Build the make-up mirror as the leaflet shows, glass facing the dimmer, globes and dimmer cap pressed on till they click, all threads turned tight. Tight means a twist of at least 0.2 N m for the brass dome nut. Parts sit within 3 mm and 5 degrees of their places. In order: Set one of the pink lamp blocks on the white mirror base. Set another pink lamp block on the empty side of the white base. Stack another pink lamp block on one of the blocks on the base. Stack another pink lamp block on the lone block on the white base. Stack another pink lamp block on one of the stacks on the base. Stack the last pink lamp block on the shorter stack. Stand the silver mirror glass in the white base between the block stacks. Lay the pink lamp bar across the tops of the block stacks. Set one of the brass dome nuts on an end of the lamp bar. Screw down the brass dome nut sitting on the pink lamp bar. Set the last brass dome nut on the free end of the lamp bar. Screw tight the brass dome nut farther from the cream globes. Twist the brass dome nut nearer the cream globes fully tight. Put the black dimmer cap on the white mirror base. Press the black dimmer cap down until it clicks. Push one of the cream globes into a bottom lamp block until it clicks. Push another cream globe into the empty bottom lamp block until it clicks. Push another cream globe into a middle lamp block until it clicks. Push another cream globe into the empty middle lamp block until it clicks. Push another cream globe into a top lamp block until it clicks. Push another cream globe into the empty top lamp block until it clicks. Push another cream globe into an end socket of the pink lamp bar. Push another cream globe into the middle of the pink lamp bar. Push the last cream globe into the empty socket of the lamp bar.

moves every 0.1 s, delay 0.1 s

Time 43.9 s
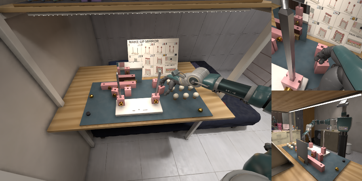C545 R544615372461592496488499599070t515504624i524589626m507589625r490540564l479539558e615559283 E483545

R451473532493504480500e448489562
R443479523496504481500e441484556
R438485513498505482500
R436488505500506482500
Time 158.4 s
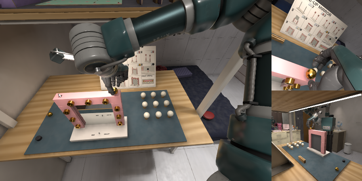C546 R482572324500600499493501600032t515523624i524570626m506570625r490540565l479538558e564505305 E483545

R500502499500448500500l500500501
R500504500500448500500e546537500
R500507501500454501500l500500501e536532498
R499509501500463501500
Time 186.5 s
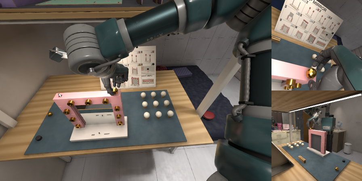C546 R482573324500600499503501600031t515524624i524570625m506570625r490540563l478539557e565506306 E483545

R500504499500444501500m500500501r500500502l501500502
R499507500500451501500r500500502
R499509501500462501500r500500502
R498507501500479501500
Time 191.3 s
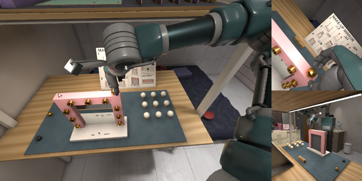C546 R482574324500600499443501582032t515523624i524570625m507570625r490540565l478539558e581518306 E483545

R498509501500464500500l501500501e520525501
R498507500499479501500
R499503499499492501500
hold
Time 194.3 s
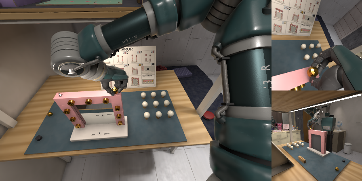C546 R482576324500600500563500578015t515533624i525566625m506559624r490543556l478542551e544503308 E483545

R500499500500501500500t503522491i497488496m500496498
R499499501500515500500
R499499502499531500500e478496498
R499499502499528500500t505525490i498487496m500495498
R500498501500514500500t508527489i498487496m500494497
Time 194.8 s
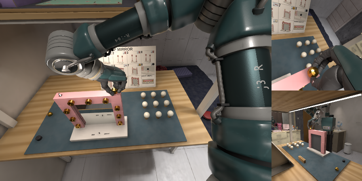C546 R482577324500600499582500558015t512533623i524565625m506559624r490543556l478542551e538502307 E483545

Ri498486496m500493497
hold
R500498501500501500500
R500499501500515501500t509525490i497487496m500494498e493500499
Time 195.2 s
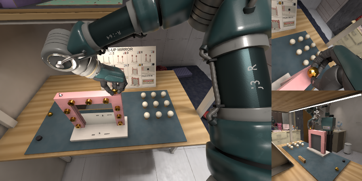C546 R482577324501600499585500552014t512533623i525565625m506559624r490543556l478542551e537502307 E483545

R500499501500532501500
R500499501500528500500t510524491i497488496m500496498
R500499502500513500500t510523491i497489496m500496498
Rt510522492
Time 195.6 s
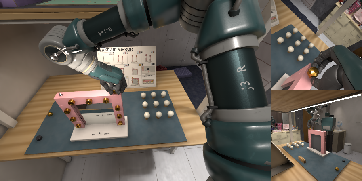C546 R482577324501600500597500522014t512533623i524565625m505559624r490543556l478542551e533503307 E483545

Rm500496499
R501499500499502500500t510524491
R501499501499516501500
R501499502500532501500
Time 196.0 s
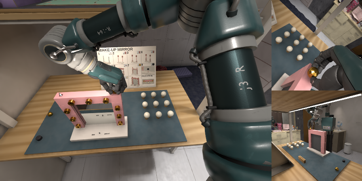C545 R482577324500600499599500514015t512532623i524565625m505559624r490543556l478542551e532503308 E483545

R501499502500529500500e493504502
R501499501500514500500
Rt511523491
hold
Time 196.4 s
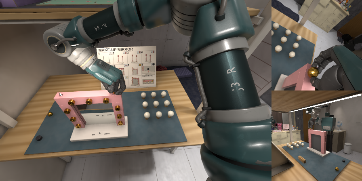C546 R481577324500600499599499489015t512533623i524565625m505559624r490543556l478542551e530504307 E483545

hold
R502499501500513501500
R502499501500523501500
R503499501500518500500
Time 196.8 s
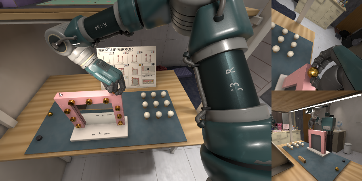C546 R481577324500600499596500473015t512532623i524565625m505559624r490543556l478542551e530505308 E483545

R503499501
hold
R503499501500501501500
hold
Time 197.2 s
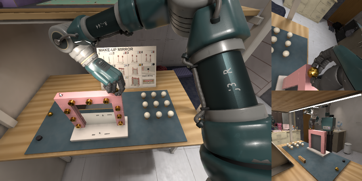C546 R481577324500600499595499467015t512532623i524565625m505559624r490543556l478542551e530505308 E483545

Rt510517494i498491497m500498499
Rt503506499i499497500m500499500
R503498502t500499500i500501500m500501500
Rt500499500i500502500
R502498502t501499500i500502500m500502500
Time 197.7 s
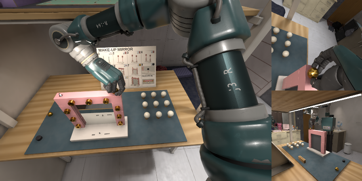C546 R482576324500600499594499467018t510529624i523566625m505560625r490543556l478542551e530505308 E483545

R501498501t502500500i500503500m500502500
R500498501t503496499i500506500m500507499r500499501l500499501
R500497500500497501500t505490499i500511500m501515499r500497503l500500503
R500496499500493501500t505484499i500514500m501520499r500498506l500499503
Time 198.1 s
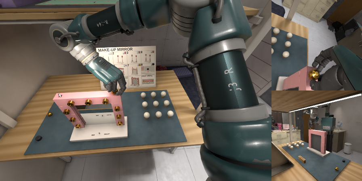C546 R482576325500600499594500467028t512525624i523570625m505566625r490542556l478542551e530505308 E483545

R499495498500481500500t503488500i500509500m501513500r500499504l501498506
R499494497500468500500t501495501i500503500m500504501r500500503l501498503e503492494
R499495497500456500500m500499501r500500502l500500503e509490494
R500495497500448500500r500500502l500500502e518491495
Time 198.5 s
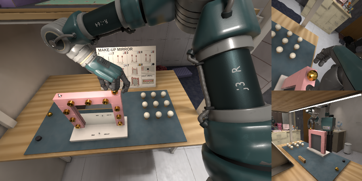C546 R482574324500600499600500501053t515513624i523581625m506581625r490540562l479540556e531503307 E483545

R500492497500444500500r500500502e524484488
R500488496500443501500r500500502e532483485
R500484494500444500500r500500502l500500501e542490490
R500484493500445500500r500500502e549500496
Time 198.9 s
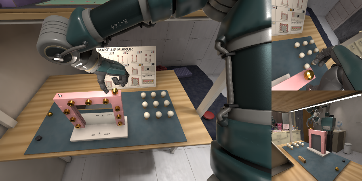C546 R482570324500600499568501573052t515513624i523580625m506580625r490540564l478540558e541497302 E483545

R500487494500448500500l501499501e552513503
R500490495500454500500r500500501
R500495497500471500500
hold
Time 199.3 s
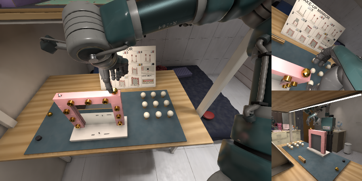C546 R482565322500600499502501600052t515513624i523580625m506580625r490540566l479539560e563501303 E483545

hold
hold
R500500498500500500500
B501506500
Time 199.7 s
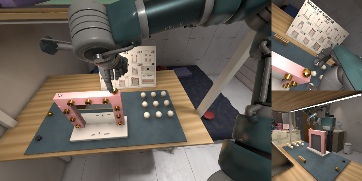C546 R482565322500600499501501600052t515513624i523580625m506580625r490540566l479539560e564502303 E483545

B503515500
B505527500
B506538501
B508548501
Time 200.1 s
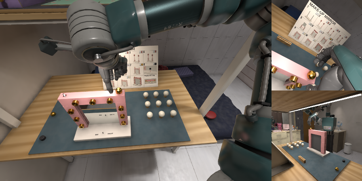C546 R481565321500600499501501600052t515513624i523580625m506580625r490540566l479539560e562501303 E483545

B509556501
R500499499 B511562500
B511566500
B511567500
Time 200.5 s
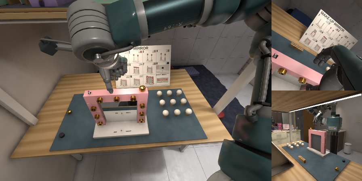C546 R482565322500600499501501600052t515513624i523580625m506580625r490540566l479539560e566501303 E483545

B511567501
B511566501
B511563501
B510557501
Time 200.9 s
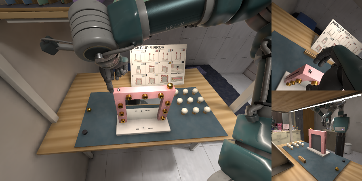C546 R482565322500600499501501600052t515513624i523580625m506580625r490540566l479539560e567502303 E483545

B509550500
B507541500
B505532500
B503521501
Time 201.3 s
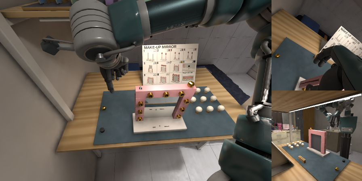C546 R483565322500600499501501600052t515513624i523580625m506580625r490540566l479539560e567502303 E483545

B502510500
hold
hold
hold
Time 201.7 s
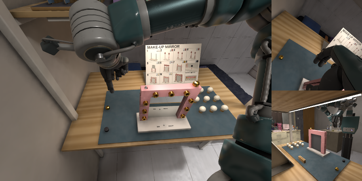C546 R483565322500600499501501600052t515513624i523580625m506580625r490540566l479539560e564502303 E483545

hold
hold
hold
hold
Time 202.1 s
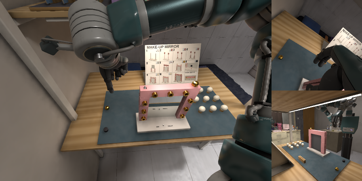C546 R482565322500600499501501600052t515513624i523580625m506580625r490540566l479539560e564502303 E483545

hold
R494513506500504500500
R487528514500508500500
R480542521500512500500
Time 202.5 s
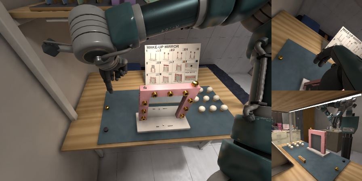C546 R480570325500600499506501600052t515513624i523580625m506580625r490540566l479539560e559503306 E483545

R477548524501515500500
R477552525501516500500e455520520
R478552525501515500500e456524518
R478551525501515500500e457530517
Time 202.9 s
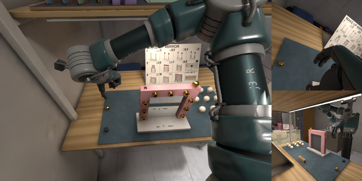C546 R471591335500600499528501596052t515513624i523580625m506580625r490540566l479539560e541512314 E483545

R478551525501515500500e461542519
R477552525500515501500e464550518
R478551525500515501500e468555515
R482547521501513500500e472553510
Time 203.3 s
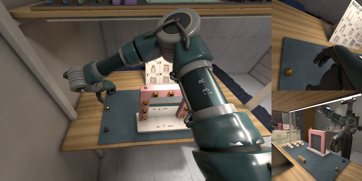C546 R463611345500600498546501589052t515513624i523580625m506580625r490540566l479539560e529525319 E483545

R486542516501510500500e477543505
R491532509501506500500
R496521503
R499511499
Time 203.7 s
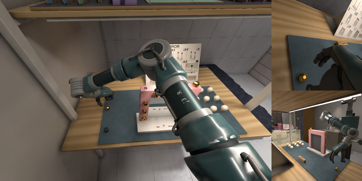C546 R458627351500600499557501582052t515513624i523580625m506580625r490540566l479539560e519543321 E483545

hold
hold
R499500499
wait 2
R500512499t500503500i500497500m500497500
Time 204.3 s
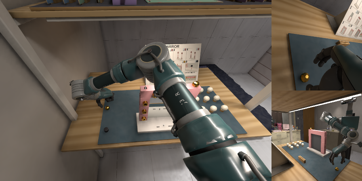C546 R458629351500600499557500582052t515513624i523580625m506580625r490540566l479539560e518545322 E483545

R500524499500501500500t500505500i500495500m500495500e497521501
R500528499e499530502
R499524499t500504500i500495500m500495500e500525501
R500516499t500504500i500496500m500495500e498515500
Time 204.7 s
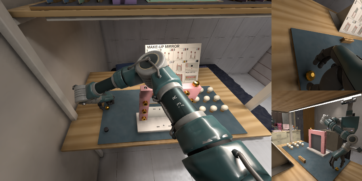C546 R458638351500600499557501582043t515518624i523576625m506576625r490540566l479539560e517552322 E483545

R499509499t500504500i500496500m500495500
Rt500504500i500496500m500495500
Rt500504500i500496500m500495500
Rt499504500i500496500m500495500
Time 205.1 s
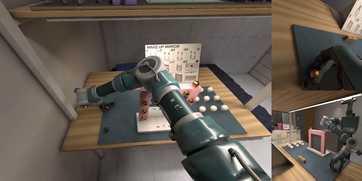C546 R458642351500600499557501582033t516522624i523571625m506569625r490540566l479539560e517556322 E483545

Rt499504500i500496500m500495500
Rt500505500i500496500m500495500
Rt500505500i500496500m500495500
Rt500505500i500496500m500495500
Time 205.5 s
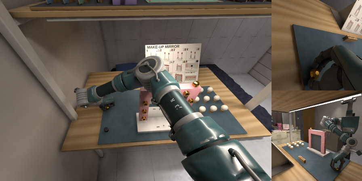C546 R457642351500600499557501582023t515527625i523565625m506563625r490540566l479539560e517556322 E483545

Rt500500499i500496500m501500500
Rt500500499i500496500
R500498499t500506499i500499500m500497499
R500491498500499500500t501515497i500497499m499493498r500501498l500500498
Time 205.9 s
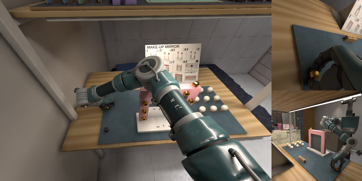C546 R458642351500600499557501582022t515525624i524562626m507563626r490540566l479539560e517556322 E483545

R502479497500498500500t502519496i499495498m499491497r500500497
R511462494500491500500i499493497l501500497
R520449490500483500500m500490496r500500497
R529445486500476500500t501518494i499492497m500489495r500500497l501501497
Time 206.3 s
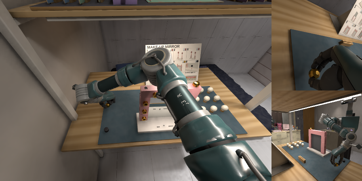C546 R462627349500600499546501589019t515529625i524563625m506563626r490540563l479539557e526545323 E483545

R533448483500472500500t501520494i499491498m500488495
R535449483500471500500t501522492i498490497m499487494r500500497l500500498
R534449483499471500500l500500498
R532448483499471500500i498491497r500501497l500500498
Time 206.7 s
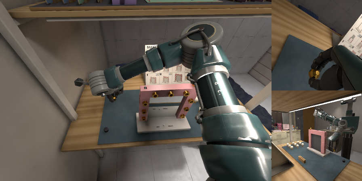C546 R474608344500600500512500599018t515529624i524562625m507563626r490540560l479540554e546532322 E483545

R531448483499471500500t502522493l500501498
R531447483499472499500
R532448483500472499500
R536452484500470500500r500501499l500501499
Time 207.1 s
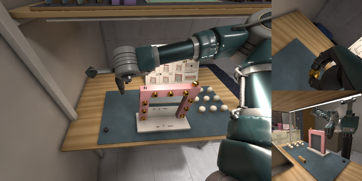C546 R488586337500600499471501596018t515529624i523562625m506562625r490541558l479540552e574524313 E483545

R541458486500469500500
R544468489500471500500
R541480492500475500500t501522493r499501499l500501499
R530494495500482500500
